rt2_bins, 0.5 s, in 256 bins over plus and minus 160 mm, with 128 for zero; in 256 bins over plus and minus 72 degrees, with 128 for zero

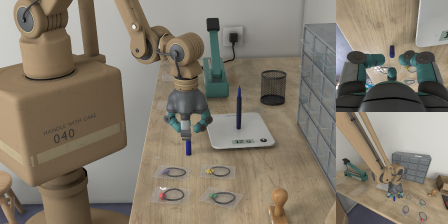R 523 113 68, 0 0 -100, 98 17 0, 32, tips 0 -27 109, 23 13 109, -23 13 110. Camera 1262 -609 560, -69 61 -39, 68 73 -5

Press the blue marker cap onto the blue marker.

0 128 128 122 128 128 128 194 128 128 128 128 128 128 128 128 128
